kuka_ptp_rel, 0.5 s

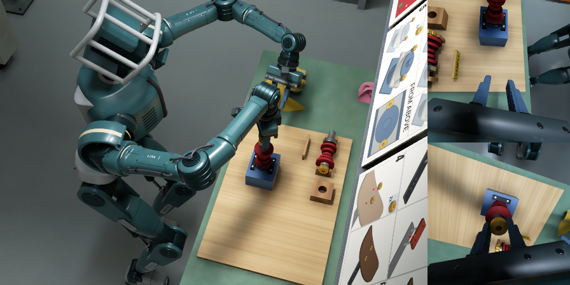R joints 110 20 -96 84 -71 93 -138, 480 -61 1059, -1 -1 -100, -37 93 0, 30. L joints 92 42 -88 81 122 -82 110, 503 138 1003, -17 -52 -84, -95 32 0, 31. Torso joints 371. Base. Camera 558 -1147 2521, -13 58 -80, 99 16 -4

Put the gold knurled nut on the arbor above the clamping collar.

R: PTP_REL {A1 -1.09, A2 0.08, A3 -0.45, A4 0.46, A5 -0.84, A6 -0.99, A7 0.18}
R: GRIP(20.7)
L: PTP_REL {A1 -0.06, A2 -0.21, A3 -0.02, A4 -0.42, A5 0.04, A6 -0.11, A7 -0.17}
